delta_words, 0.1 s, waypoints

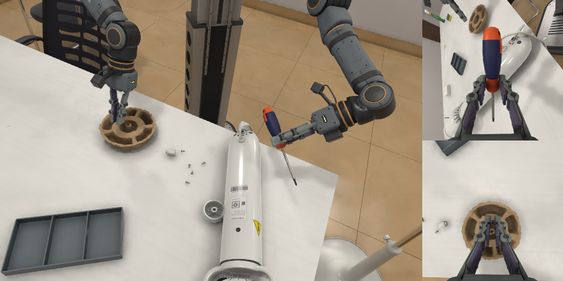R -218 585 595, -14 94 -31, -90 1 43, 7. L 224 524 485, -75 66 3, 58 64 50, 27. Camera 683, 6 74 67, 100 -9 0

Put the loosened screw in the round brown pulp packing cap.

R left 11 down 27 near 18 cw 1 close 7 L right 0 tipaway 0 close 27
